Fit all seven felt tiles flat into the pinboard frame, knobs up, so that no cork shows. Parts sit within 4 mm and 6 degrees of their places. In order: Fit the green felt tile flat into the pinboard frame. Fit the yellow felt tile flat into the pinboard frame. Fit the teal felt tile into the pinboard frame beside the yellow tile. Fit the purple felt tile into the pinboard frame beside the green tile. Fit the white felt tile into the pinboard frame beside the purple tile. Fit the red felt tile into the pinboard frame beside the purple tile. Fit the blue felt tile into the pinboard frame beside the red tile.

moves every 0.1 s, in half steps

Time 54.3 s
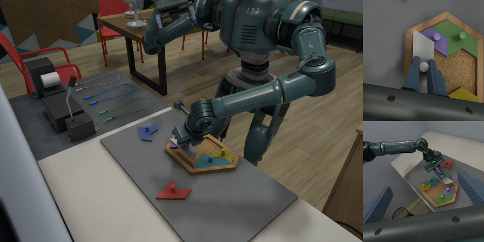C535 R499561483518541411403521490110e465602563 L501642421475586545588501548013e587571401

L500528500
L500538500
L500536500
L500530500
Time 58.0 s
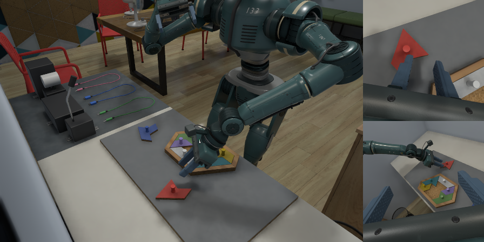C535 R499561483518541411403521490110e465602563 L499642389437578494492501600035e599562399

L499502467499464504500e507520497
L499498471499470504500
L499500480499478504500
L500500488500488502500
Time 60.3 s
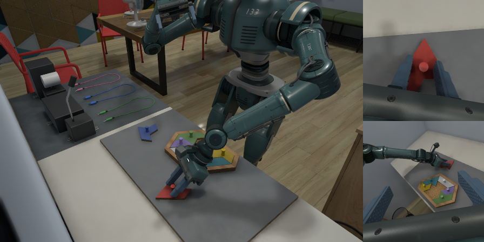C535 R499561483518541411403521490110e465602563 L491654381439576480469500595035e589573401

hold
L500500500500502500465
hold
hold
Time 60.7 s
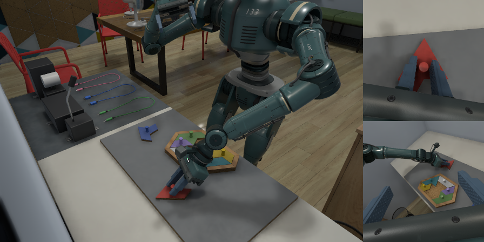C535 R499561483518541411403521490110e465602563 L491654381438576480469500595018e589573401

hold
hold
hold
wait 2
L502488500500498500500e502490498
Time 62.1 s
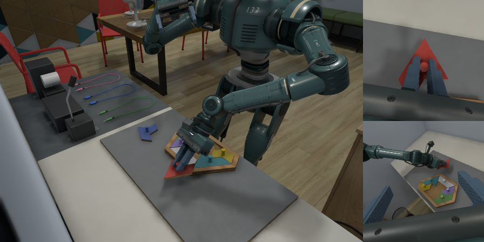C535 R499561483518541411403521490110e465602563 L496641391447576464444501583013e593569400

L520500548500460500500e477510504
L522500548500462500500e468508507
L524500549500462500500e466510508
L524502549500460500500
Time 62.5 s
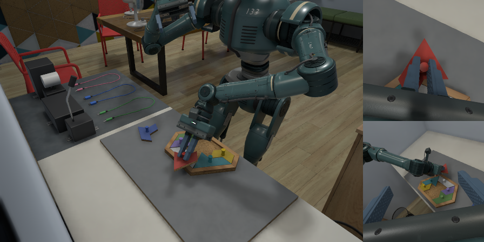C535 R499561483518541411403521490110e465602563 L501641403461576449421500561013e587571401

L524502551500460500500
L524502551500462500500
L524502551502462500500
L524502551500460500500
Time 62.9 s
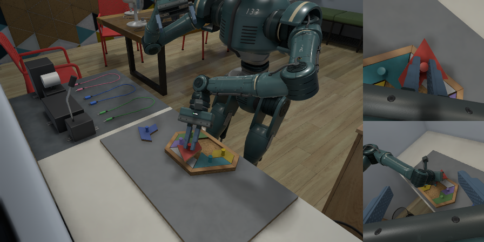C535 R499561483518541411403521490110e465602563 L506641414477576440406499535013e578575404

L524500551500460500500
L524500551500462500500e455516525
L522500546500466498500e455504525
L516502535500474498500e464500520
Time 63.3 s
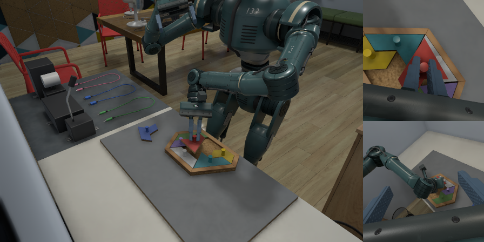C535 R499561483518541411403521490110e465602563 L511641425494576436400500509013e569579410

L510502522500484500500e478498512
L506500511500492500500e487492506
Le496496501
hold
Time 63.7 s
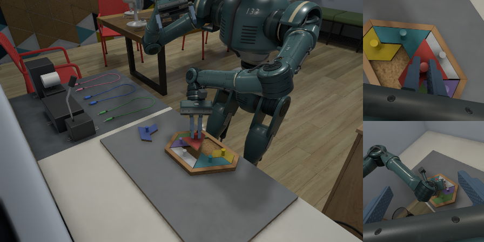C535 R499561483518541411403521490110e465602563 L512641427497576436400500504013e565578412

hold
hold
hold
L498516498
L498530498502500500500
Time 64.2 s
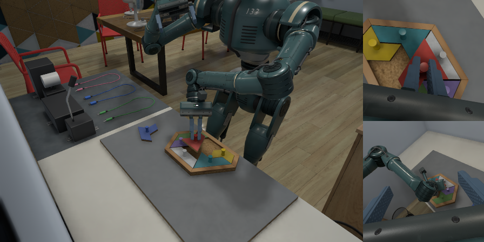C535 R499561483518541411403521490110e465602563 L512642427497576436400500504013e565579412

L500536500
L500536502
L500530500
L500524500
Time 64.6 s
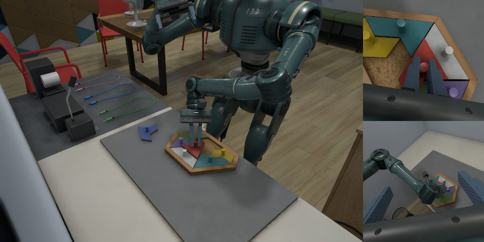C535 R499561483518541411403521490110e465602563 L512650426497577436400500504013e565583413

L500514502
L500508502
hold
hold
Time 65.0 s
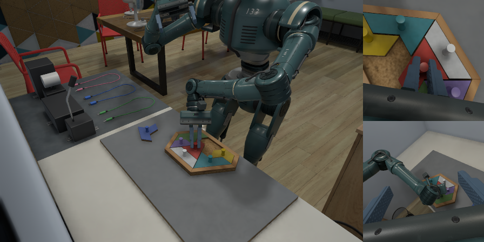C535 R499561483518541411403521490110e465602563 L512652427497577436400500504013e565584413

L500502500500500500513
hold
hold
hold
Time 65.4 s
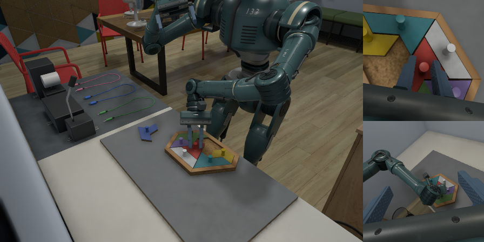C535 R499561483518541411403521490110e465602563 L512652427497577436400500504026e565584413

L500498500
L500490502
L499478504
L496462511
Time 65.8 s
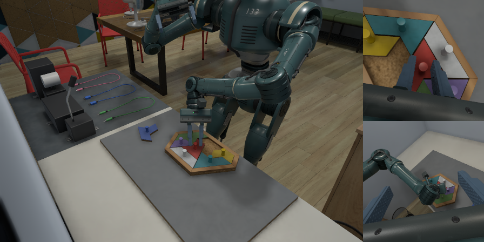C535 R499561483518541411403521490110e465602563 L512650427497577436400500504026e565583413

L490452523502500500510e481468505
L470460535e462468518
L450476546504500499500e443472537
L431492557506500499500e435478550
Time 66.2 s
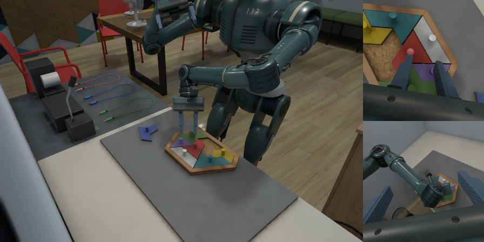C535 R499561483518541411403521490110e465602563 L504641436497578438400500504036e557577417

L419498561508500499500
L414504564508500499500
L414504564508500501500
L414504564508502501500
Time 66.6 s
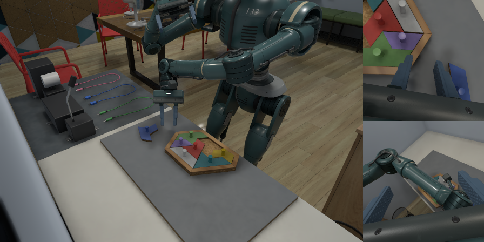C535 R499561483518541411403521490110e465602563 L485642450498582443400500503036e544577432

L416504565508502499500
L418504563508502499500
L423504558508500501500
L442504543506500503500
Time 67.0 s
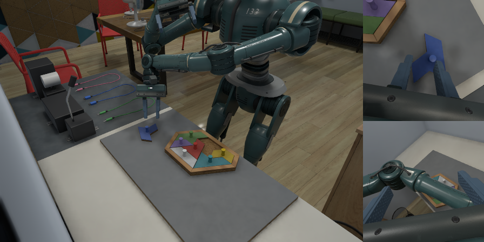C535 R499561483518541411403521490110e465602563 L469643463498585448400500504036e534579452

L463502526504502503500
L484502511502502500500
hold
hold
hold
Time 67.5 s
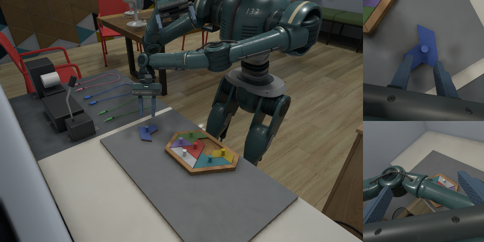C535 R499561483518541411403521490110e465602563 L466643465498586449400500504036e532580459

L498514487
L498530475
L498544465
L498546463
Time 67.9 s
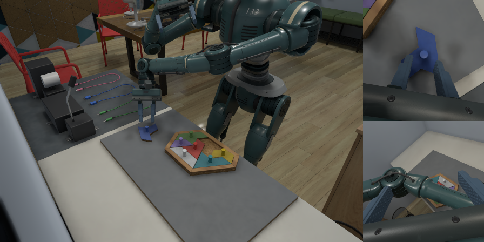C535 R499561483518541411403521490110e465602563 L465648461497586449400500504036e533582459

L499538471
L499522484
L499510494
hold
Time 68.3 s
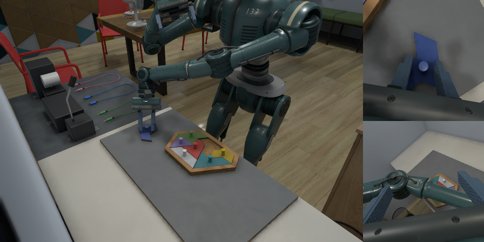C535 R499561483518541411403521490110e465602563 L465654457497586449400500504036e534585459

hold
L500500500500500500464
hold
hold
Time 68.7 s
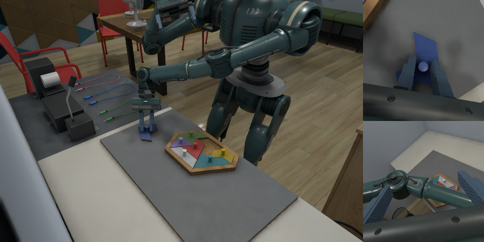C535 R499561483518541411403521490110e465602563 L465654457497586449400500504021e534585459

hold
hold
hold
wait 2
L500486498500502500500
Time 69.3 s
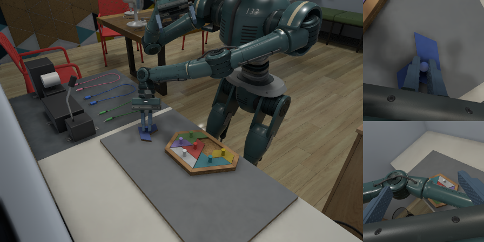C535 R499561483518541411403521490110e465602563 L465654457497586449400500504013e534585459

L502472498500504500500
L507452497500508500500
L511442496500514500500
L514452490500522500500e519476438
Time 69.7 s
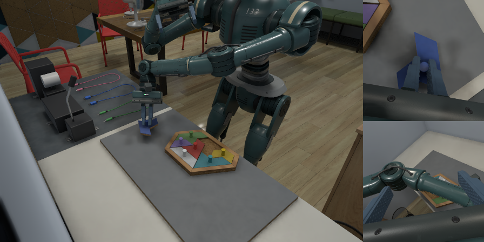C535 R499561483518541411403521490110e465602563 L466645456494586449401499511013e535580451

L518472487500528500500
L523486486500534500500
L527496486500538498500
L526500488500540498500
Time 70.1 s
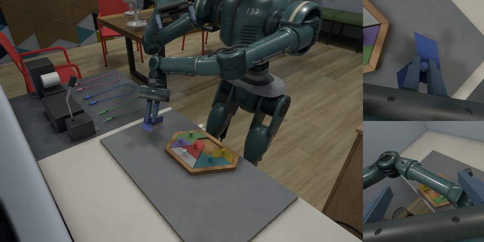C535 R499561483518541411403521490110e465602563 L470641454483586451405499532013e541577437

L524500488500540500500
L526502488500540500500
L527502486500538500500
L524500488502538498500
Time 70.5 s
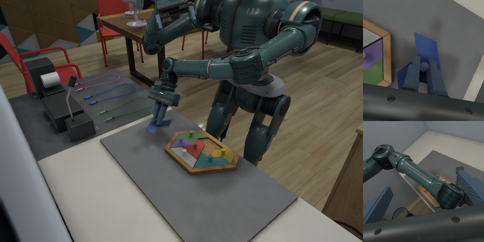C535 R499561483518541411403521490110e465602563 L476641451469585458419500559013e549575425

L526500488502540498500
L526500488500540500500
L526500488500538500500
L526500488500538500500
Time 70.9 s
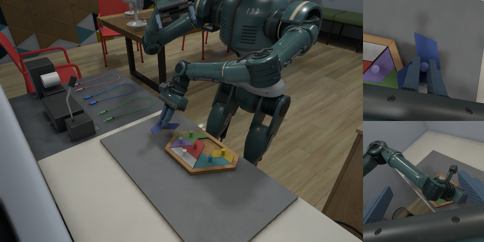C535 R499561483518541411403521490110e465602563 L482641448458586471442500582013e559572415

L528502491500540500500e547482465
L528502491500540500500
L528500489500540500500
L528500489500538500500
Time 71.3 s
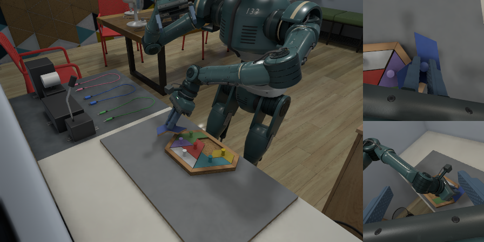C535 R499561483518541411403521490110e465602563 L487641446451586482466500594013e569569408

L530500491500538500500
L530500491500540498500
L530500491500540498500
L528502491500540500500e539478484
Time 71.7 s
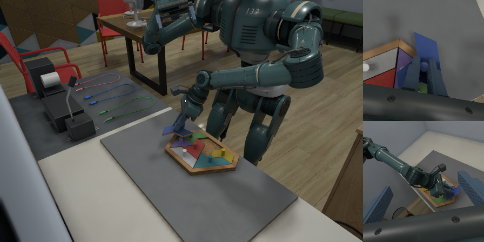C535 R499561483518541411403521490110e465602563 L495641443449586499498500600013e580566403

L530500491500540500500e539472488
Re500500502 L532500489500540500500e536474490
L532500489500540500500
L532502489500540500500
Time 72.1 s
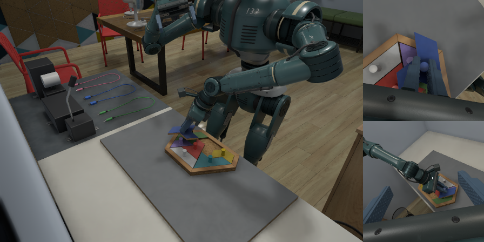C535 R499561483518541411403521490110e465602563 L501642441450586514528500596013e588561401

L530500491500540500500
L532500491500540498500
L532500489500540500500
L534502490500542500500
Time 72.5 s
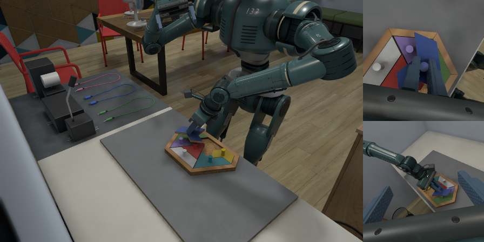C535 R499561483518541411403521490110e465602563 L508641439456586527554500584013e594559399

L534502490500542500500
L532498489500540500500
L534500490500540500500
L534500490500542500500
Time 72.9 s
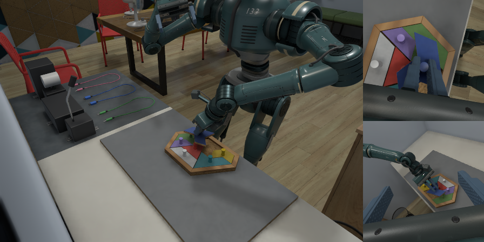C535 R499561483518541411403521490110e465602563 L515642436467586539576500565013e601563399

L535500488500542500500
L535500488500538500500
L532500489500536500500
L524502492500528500500
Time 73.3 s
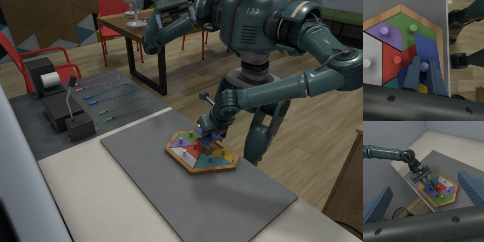C535 R499561483518541411403521490110e465602563 L522642434478586546590500543013e603566398

L513500494500518500500
L507500497500508500500
hold
hold
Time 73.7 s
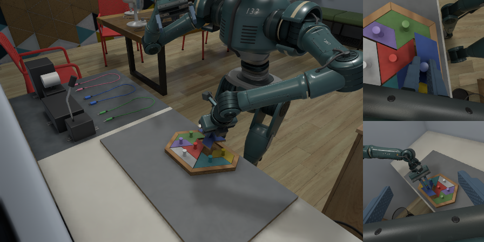C535 R499561483518541411403521490110e465602563 L525642433483586549595500532013e603566398

hold
L500508500
L500516500
L500526500500500502500
L498532500
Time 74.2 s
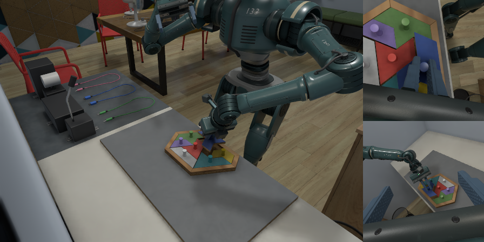C535 R499561483518541411403521490110e465602563 L525644433483586549595500532013e603568399

L500530500
L500524500e492504501
L500518500
L498514498
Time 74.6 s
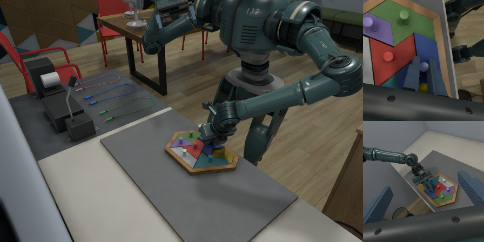C535 R499561483518541411403521490110e465602563 L525650433482586548595501532013e601570399

L500512498
L500508500
L500504502
hold
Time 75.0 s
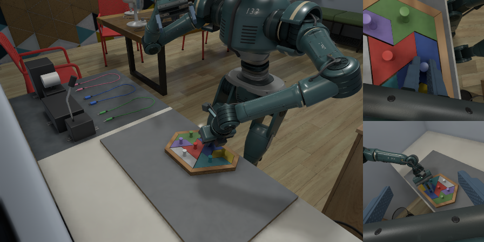C535 R499561483518541411403521490110e465602563 L525652433482586548595501532013e601571399

hold
L500500500500500500513
hold
hold
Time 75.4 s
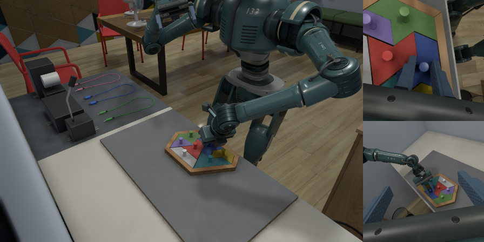C535 R499561483518541411403521490110e465602563 L524652433482586548595501532025e601571399

hold
L500498500
L503488496
L503474492
L504454487500498500500
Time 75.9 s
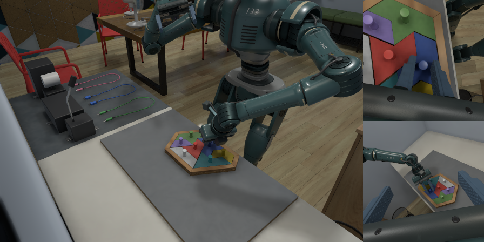C535 R499561483518541411403521490110e465602563 L525650432483586548595501532026e602570399

L506436479500492500510
L507424469500482500500
L509420459498472500500
L510422455500466498500
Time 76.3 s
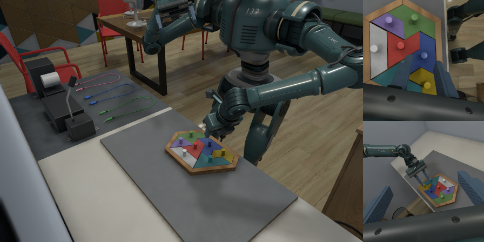C535 R499561483518541411403521490110e465602563 L526634425476586545590501544036e611563399

L509428457500466498500e550468506
L508444467500472500500e537476506
L505464481500482500500e528488505
L502484490500492500500e512496502
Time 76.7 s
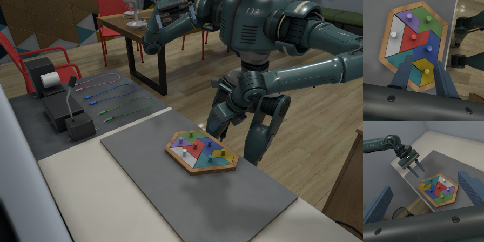C535 R499561483518541411403521490110e465602563 L528622418468586540579501562036e620558400

Le504498501
hold
hold
hold
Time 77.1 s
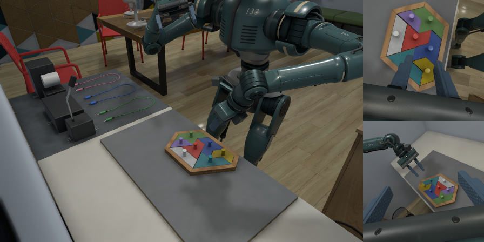C535 R499561483518541411403521490110e465602563 L528621418467586539578501563036e620558400

hold
hold
hold
hold
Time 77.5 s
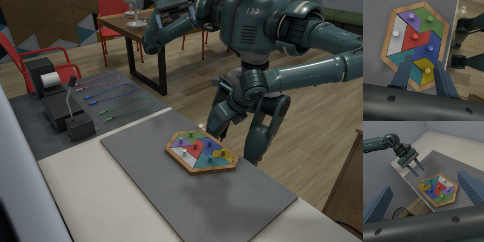C535 R499561483518541411403521490110e465602563 L528621418467586539578501562036e620558400

hold
hold
hold
hold
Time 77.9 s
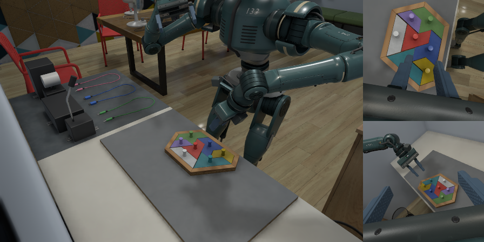C535 R499561483518541411403521490110e465602563 L528621418467586539578501562036e620558400

done
